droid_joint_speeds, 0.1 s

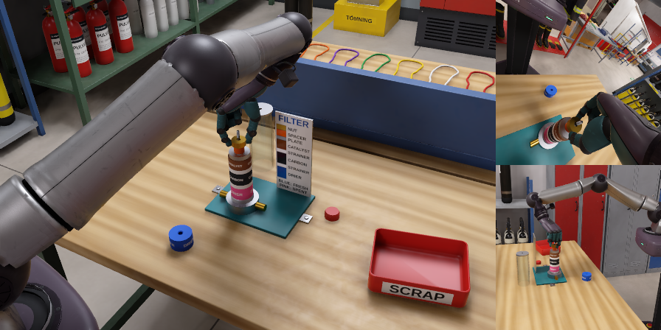R joints 10 67 40 45 -7 98 -125, 605 114 178, 0 0 -100, -79 62 0, 13, tips 15 28 124, 15 66 125, 6 45 62, -10 43 56, -22 42 50. Torso joints 711. Base. Camera -23 -532 762, 58 57 -59, 68 -73 -5

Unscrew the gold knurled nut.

[0.53, -0.55, -0.08, 1.14, 0.63, -1.59, 1.29, 0.83, -0.001, -0.022, 0.001, -0.003, 0.020, 0.002, 0.000, 0.000, 0.000, 0.000, 0.000, 0.000, 0.000, 0.000, 0.000, 0.000, 0.000, 0.000, 0.00]
